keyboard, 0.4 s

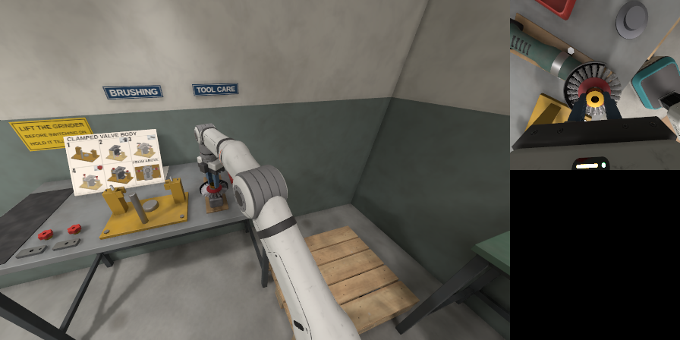R -181 438 610, 0 100 0, 80 0 -60, 31. Base. Camera 1367, 0 52 85, 100 0 0

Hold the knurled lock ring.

> w1 e51 x31
